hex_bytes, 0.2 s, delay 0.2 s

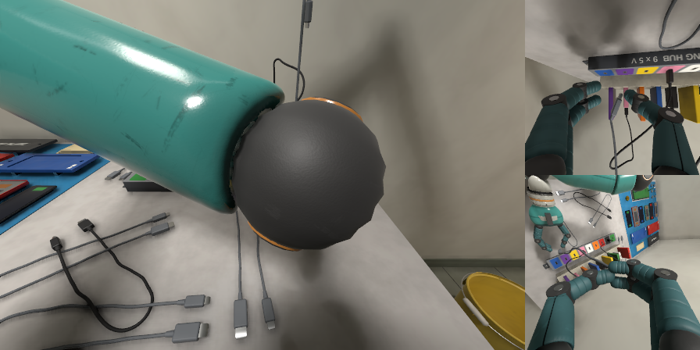R 41 -170 314, -64 76 1, -74 -63 23, 0, tips 0 -6 130, 12 3 131, -12 4 131. L 55 173 275, 15 52 84, -98 -5 20, 32, tips 0 25 145, 12 -24 146, -12 -24 147. Base. Head 0 33. Camera 259, 0 54 84, 100 0 0

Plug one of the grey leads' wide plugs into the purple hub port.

800800800800800800FFF8008008008008008008008008007678308357518B195DBEB800800800800800800800800800800800800800800
